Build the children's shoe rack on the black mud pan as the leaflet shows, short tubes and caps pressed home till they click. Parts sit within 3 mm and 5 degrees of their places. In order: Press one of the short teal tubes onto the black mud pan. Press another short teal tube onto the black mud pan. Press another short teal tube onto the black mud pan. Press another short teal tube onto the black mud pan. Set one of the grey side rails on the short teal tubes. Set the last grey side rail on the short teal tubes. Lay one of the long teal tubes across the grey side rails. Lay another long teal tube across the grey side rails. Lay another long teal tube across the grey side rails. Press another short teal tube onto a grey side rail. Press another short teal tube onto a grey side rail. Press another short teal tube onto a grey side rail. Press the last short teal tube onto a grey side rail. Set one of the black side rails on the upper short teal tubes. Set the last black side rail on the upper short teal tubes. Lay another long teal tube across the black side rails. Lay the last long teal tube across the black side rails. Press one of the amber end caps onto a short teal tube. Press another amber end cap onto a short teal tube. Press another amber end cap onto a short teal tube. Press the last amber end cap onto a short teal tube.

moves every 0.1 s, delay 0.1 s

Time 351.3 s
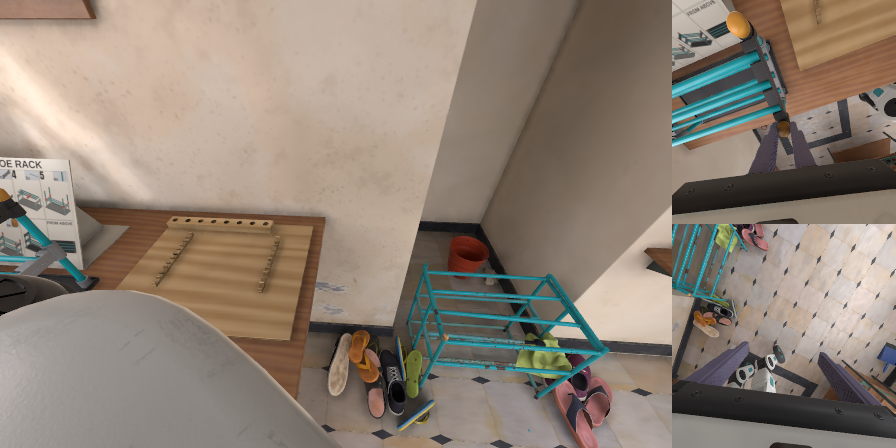C540 R617581202500600500525500403128e594519131 L332573318493598480596501472022e376516268 E540540

L500505500500500500500
L500501500500500500513
L499500500
hold
hold
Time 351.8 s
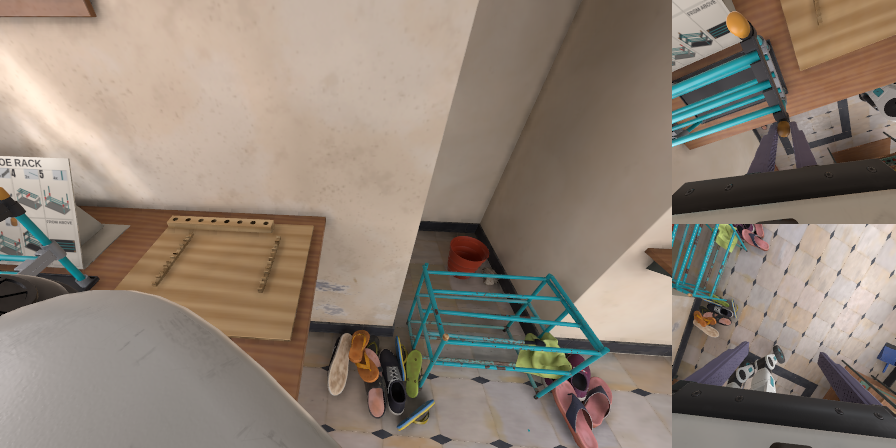C540 R617581202500600500525500403128e595519130 L333573317493598480596501472034e377515267 E540540

L501498500
L500489500
L500477499
L500465497
L500458492
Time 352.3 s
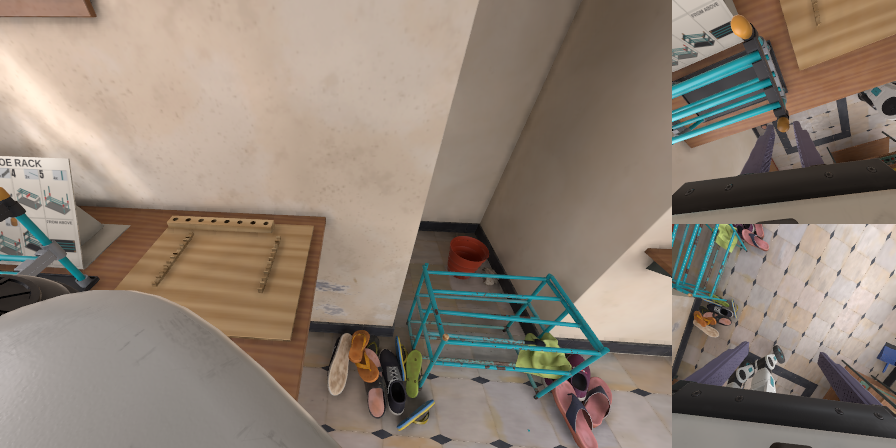C540 R617581202500600500525500403128e595519130 L333568317493598480596501472035e378514268 E540540

L499458484
L498463478
L498473481e507485492
L499482486
L500491493
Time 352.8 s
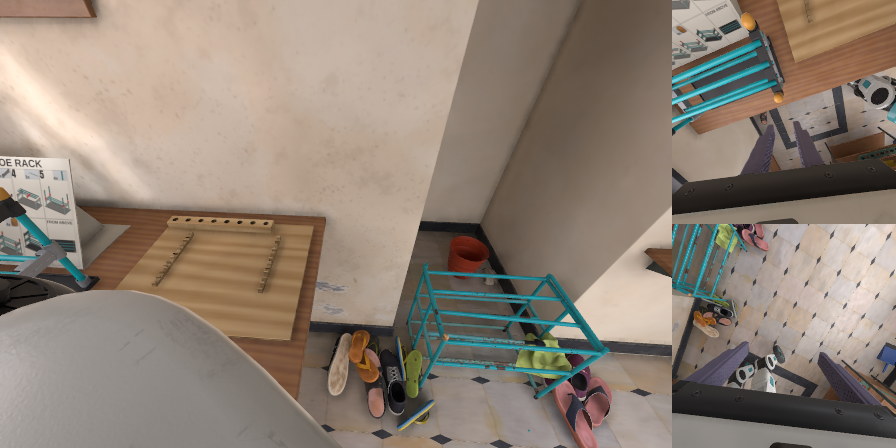C540 R617581202500600500525500403128e595519130 L332548309493598481596501472035e382505266 E540540

hold
hold
hold
hold
hold
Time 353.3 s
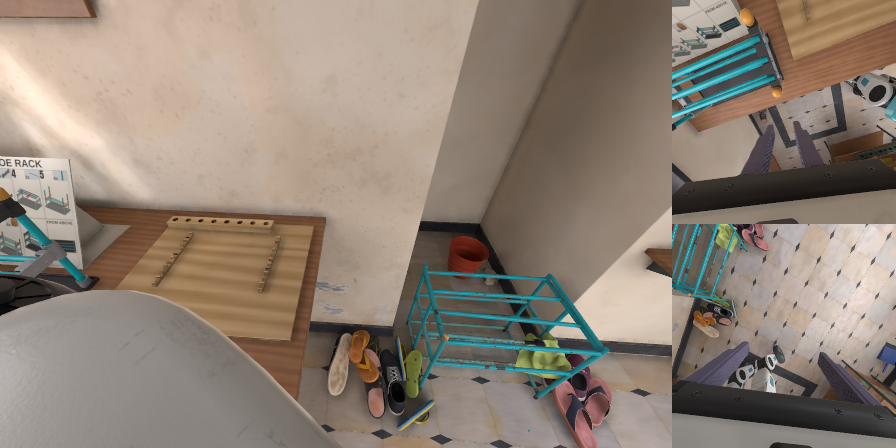C540 R617581202500600500525500403128e595519130 L332546307493598480596501472035e382503266 E540540

hold
hold
hold
hold
hold
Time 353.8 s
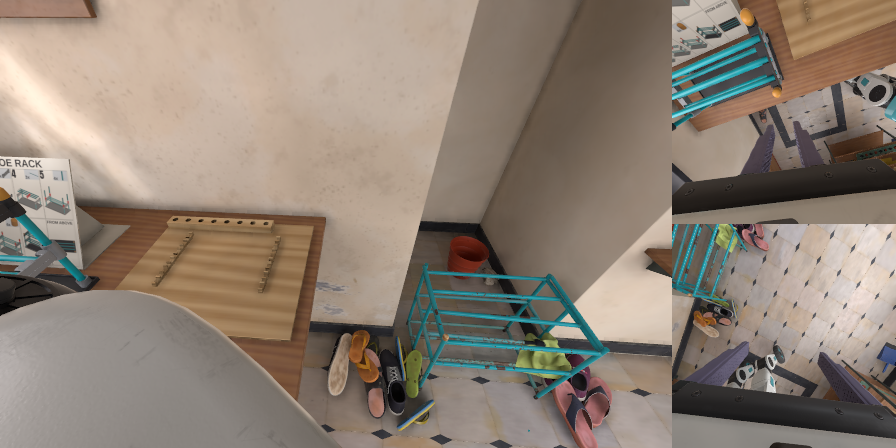C540 R617581202500600500525500403128e595519130 L332546307493598480596501472035e382503266 E540540

done
